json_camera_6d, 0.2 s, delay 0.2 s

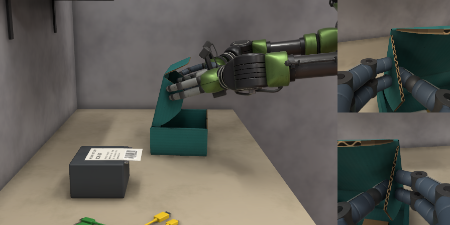R 36 -101 1266, -94 34 -1, -10 -23 97, 0, tips 0 -9 144, 12 9 146, -12 7 145. L 14 -54 1065, -87 22 44, 40 -21 89, 0, tips 0 8 145, 12 -9 146, -12 -8 146. Base. Camera 363, 0 -97 -23
{"right": {"position": [0.036, -0.101, 1.266], "rotation": [-0.322, -0.913, -0.250, -0.097, -0.230, 0.968], "gripper": 0.000, "thumb": [0.000, -0.009, 0.144], "index": [0.012, 0.009, 0.146], "middle": [-0.012, 0.007, 0.145]}, "left": {"position": [0.014, -0.054, 1.065], "rotation": [-0.289, -0.953, -0.092, 0.398, -0.207, 0.894], "gripper": 0.000, "thumb": [0.000, 0.008, 0.145], "index": [0.012, -0.009, 0.146], "middle": [-0.012, -0.008, 0.146]}, "base": [0.000, 0.000, 0.000]}

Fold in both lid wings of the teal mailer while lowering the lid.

{"right": {"position": [0.066, -0.056, 1.272], "rotation": [-0.208, -0.945, -0.251, -0.107, -0.233, 0.967], "gripper": 0.000, "thumb": [0.000, -0.002, 0.141], "index": [0.012, -0.001, 0.143], "middle": [-0.012, 0.004, 0.143]}, "left": {"position": [0.045, -0.009, 1.074], "rotation": [-0.187, -0.973, -0.137, 0.399, -0.202, 0.894], "gripper": 0.000, "thumb": [0.000, 0.000, 0.141], "index": [0.012, 0.001, 0.143], "middle": [-0.012, 0.000, 0.143]}, "base": [0.000, 0.000, 0.000]}
